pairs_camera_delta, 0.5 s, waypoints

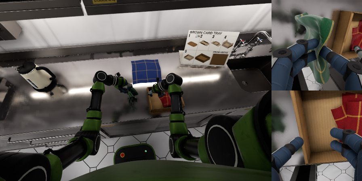R 147 33 912, -1 38 93, 100 -9 5, 44, tips 0 -31 145, 12 30 146, -12 30 146. L -56 -3 881, 39 39 83, 91 -30 -28, 0, tips 0 10 145, 12 -5 147, -12 -4 147. Base. Camera 927, 0 -48 -88

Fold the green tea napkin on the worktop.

R: position x=+0 y=+0 z=+0 grip=-1 thumb thumb_x=+0 thumb_y=+0 thumb_z=+0 index index_x=+0 index_y=+0 index_z=+0 middle middle_x=+0 middle_y=+0 middle_z=+0 | L: position x=-12 y=+8 z=+11 rotation rx=+0.0 ry=+0.2 rz=-0.7 thumb thumb_x=+0 thumb_y=-30 thumb_z=-18 index index_x=+0 index_y=+25 index_z=-15 middle middle_x=+0 middle_y=+23 middle_z=-13 | base forward=+0 left=+0 turn_left=+0.0
